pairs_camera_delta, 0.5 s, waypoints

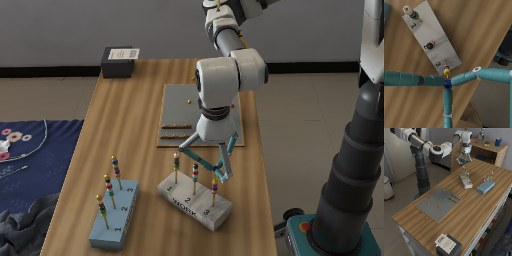R 59 117 1027, 4 75 66, 98 8 -15, 11, tips 0 -12 167, 10 6 167, -10 6 167. Base. Camera 1729, -4 -75 -66

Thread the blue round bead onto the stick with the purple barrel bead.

position x=+0 y=+4 z=+4 rotation rx=-0.2 ry=+0.0 rz=+0.1 grip=-11 thumb thumb_x=+0 thumb_y=+2 thumb_z=-2 index index_x=-2 index_y=-1 index_z=-1 middle middle_x=+3 middle_y=-1 middle_z=-1 | base forward=+0 left=+0 turn_left=+0.0
